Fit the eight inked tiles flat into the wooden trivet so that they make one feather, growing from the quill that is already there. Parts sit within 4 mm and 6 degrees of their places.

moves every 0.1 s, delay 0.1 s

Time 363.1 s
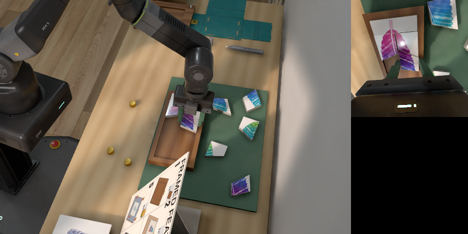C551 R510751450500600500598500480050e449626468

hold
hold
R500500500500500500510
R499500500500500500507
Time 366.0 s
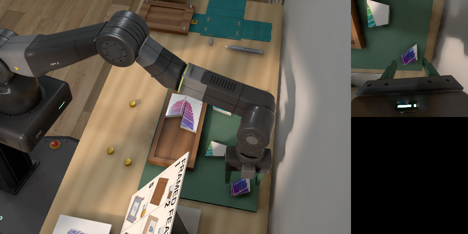C551 R544747396500600501600500494069e467660439

R499501501
R499507502499500500500
R500513502
R500516501
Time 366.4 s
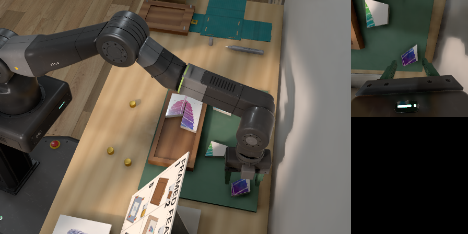C551 R545750397500600500600500494069e468661440

R499514500
R499509500
R499506500500500499478
hold
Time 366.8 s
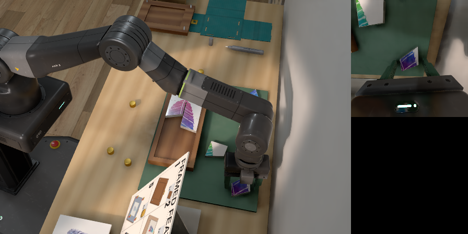C551 R545755396500600500600500494069e469663439

hold
hold
R499498501500500500495
R499492501
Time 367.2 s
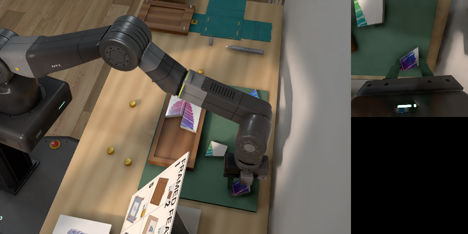C551 R545755396500600500600500494050e469663439

R499485501500499500500
R496478504500494500500
R492475508500488501500
R487481514500480502500
